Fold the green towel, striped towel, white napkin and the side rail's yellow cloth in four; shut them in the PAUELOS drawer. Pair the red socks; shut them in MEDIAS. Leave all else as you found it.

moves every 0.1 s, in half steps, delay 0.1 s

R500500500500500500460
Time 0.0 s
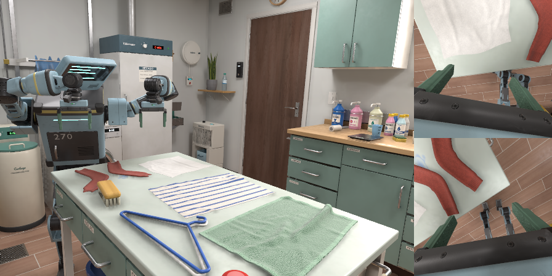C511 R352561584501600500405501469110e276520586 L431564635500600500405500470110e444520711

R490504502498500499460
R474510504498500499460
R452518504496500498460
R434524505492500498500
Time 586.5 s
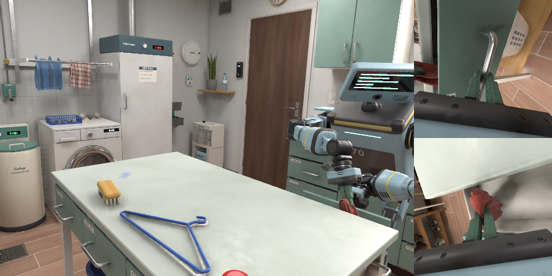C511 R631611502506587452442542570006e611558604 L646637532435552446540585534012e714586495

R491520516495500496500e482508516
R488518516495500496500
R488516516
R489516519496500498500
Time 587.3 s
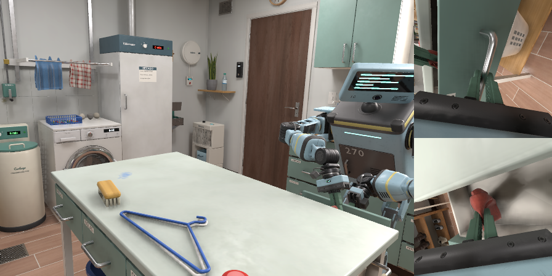C511 R625621509509585449443547568006e604563611 L647637532435553446540585534012e714586495

R488518516
R488518516
R489518519
R489518519
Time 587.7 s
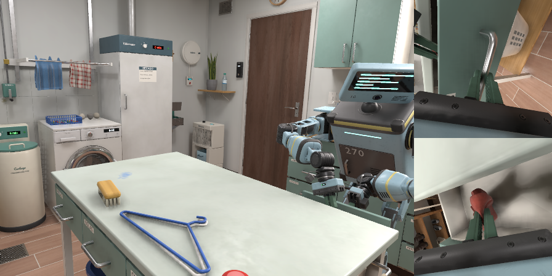C511 R623624512509585449443547568006e602565614 L647637532435553446540585534012e714586495

R487518518
R488518516
R488518516
R487518518
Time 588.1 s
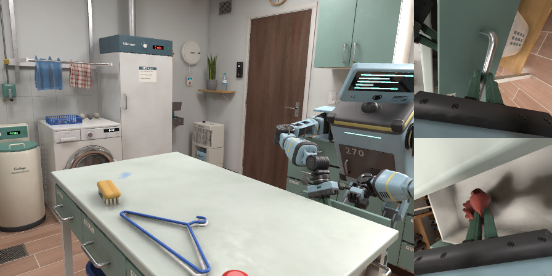C511 R620629515509585449443547568006e600567617 L647637532434553446540585534012e714586495

R487518518
R485516517
R488514516
R489512515
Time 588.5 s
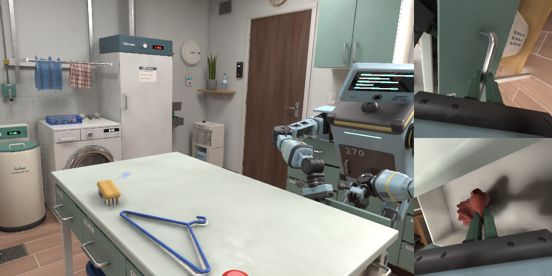C511 R616634519509585449443547568006e598570622 L647637532434553446540585534012e714586495

R492510512
hold
hold
hold
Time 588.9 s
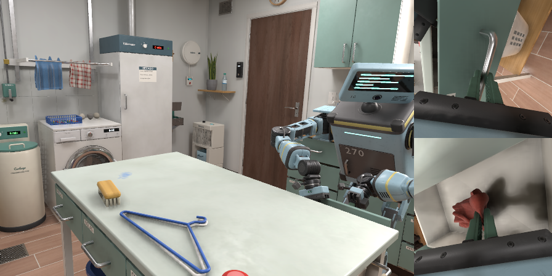C511 R614636521509585449443547568006e597570623 L647637532434553446540585534012e714586495

hold
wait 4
R503496499499500497520
R505494498500500500500
R506494496
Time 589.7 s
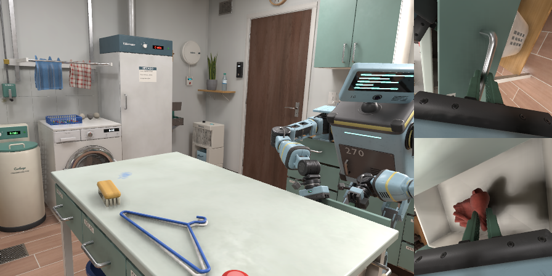C511 R614635521509585449444547568026e598570623 L647637532434553446540585534012e714586495

R506494496500500500500
R504494500
R503492503
R501488507
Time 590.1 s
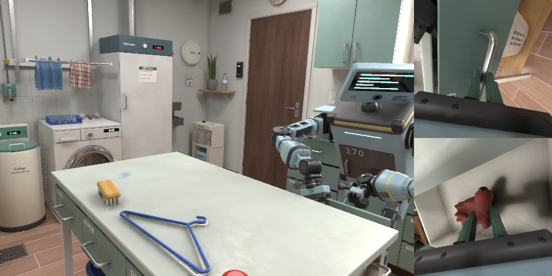C511 R615634520510585449444547568026e598570622 L647637532434553446540585534012e714586495

R499484511
R499478513
R500472515
R498468519
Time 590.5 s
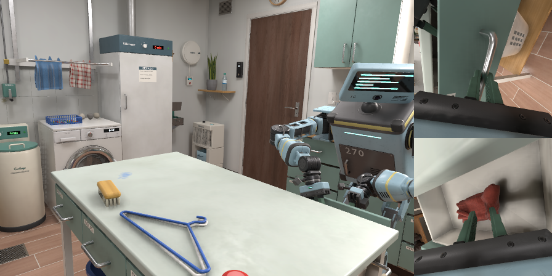C511 R615630523509585449444547568026e596567625 L647637532434553446540585534012e714586495

R499468522
R500470520
R499470517500500500514
R496474514503500499500
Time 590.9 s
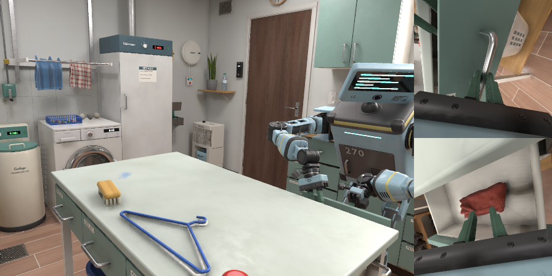C511 R614623527509585449444547568027e594564629 L647637532434553446540585534012e714586495

R496474509507498499500
R494466508509496500500
R491458509512496499500
R490456513514496498500
